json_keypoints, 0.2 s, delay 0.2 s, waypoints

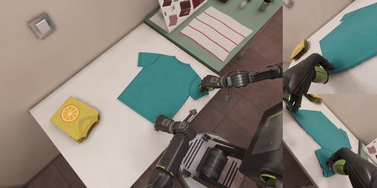R 339 -209 16, 3 0 -100, 99 14 3, 0, tips 15 50 123, 21 58 126, 4 52 126, -12 48 122, -28 49 109. L 426 88 16, 3 -1 -100, -100 3 -3, 0, tips 15 -49 120, 21 -57 126, 4 -54 124, -12 -50 122, -28 -52 109. Base. Camera 349 332 942, 27 -32 -91, -82 -57 -4
{"right": {"points": [335.9, -208.7, 136.4, 329.0, -209.9, 16.2, 348.8, -207.2, 16.7], "thumb": [14.6, 50.4, 122.8], "index": [21.3, 57.7, 126.4], "middle": [3.7, 51.9, 125.6], "ring": [-12.2, 48.0, 121.9], "little": [-28.2, 49.4, 109.4]}, "left": {"points": [422.2, 89.4, 135.5, 416.2, 88.4, 15.2, 436.2, 87.8, 15.9], "thumb": [15.3, -49.1, 120.2], "index": [21.0, -57.2, 125.5], "middle": [4.2, -54.2, 124.5], "ring": [-12.2, -50.0, 121.8], "little": [-28.1, -52.1, 109.5]}, "base": [0.0, 0.0, 0.000]}

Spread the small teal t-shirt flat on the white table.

{"right": {"points": [337.9, -207.5, 144.4, 330.7, -208.8, 24.2, 350.5, -206.1, 24.6], "thumb": [18.9, 76.9, 109.4], "index": [19.2, 34.9, 117.8], "middle": [5.1, 38.4, 120.7], "ring": [-12.2, 47.2, 121.8], "little": [-27.9, 49.7, 109.4]}, "left": {"points": [422.9, 89.0, 141.5, 416.2, 88.4, 21.3, 436.2, 87.8, 21.8], "thumb": [20.3, -74.0, 104.9], "index": [19.3, -34.1, 115.5], "middle": [5.0, -44.6, 119.4], "ring": [-12.2, -50.2, 121.8], "little": [-27.1, -51.1, 109.4]}, "base": [0.0, 0.0, -0.001]}
